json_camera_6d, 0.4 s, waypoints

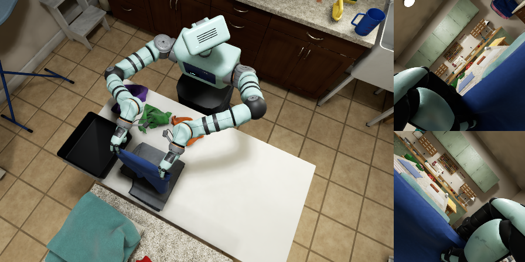R -334 90 940, -25 75 61, -37 51 -77, 3, tips 14 23 104, 18 38 104, 3 38 106. L -139 179 903, -24 75 62, 37 -51 77, 3, tips 14 -26 104, 18 -42 105, 4 -42 105. Base. Camera 2014, 1 -37 -93
{"right": {"position": [-0.334, 0.090, 0.940], "rotation": [0.894, 0.420, -0.154, -0.373, 0.511, -0.774], "gripper": 0.003, "thumb": [0.014, 0.023, 0.104], "index": [0.018, 0.038, 0.104], "middle": [0.003, 0.038, 0.106]}, "left": {"position": [-0.139, 0.179, 0.903], "rotation": [-0.897, -0.415, 0.154, 0.371, -0.515, 0.773], "gripper": 0.003, "thumb": [0.014, -0.026, 0.104], "index": [0.018, -0.042, 0.105], "middle": [0.004, -0.042, 0.105]}, "base": [0.000, 0.000, 0.000]}

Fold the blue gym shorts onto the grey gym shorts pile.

{"right": {"position": [-0.355, 0.128, 0.927], "rotation": [0.891, 0.427, -0.156, -0.353, 0.434, -0.829], "gripper": 0.000, "thumb": [0.018, 0.061, 0.085], "index": [0.014, 0.015, 0.089], "middle": [0.005, 0.024, 0.096]}, "left": {"position": [-0.160, 0.218, 0.891], "rotation": [-0.892, -0.424, 0.155, 0.351, -0.436, 0.829], "gripper": 0.000, "thumb": [0.018, -0.065, 0.083], "index": [0.014, -0.015, 0.088], "middle": [0.004, -0.029, 0.097]}, "base": [0.000, 0.000, 0.000]}
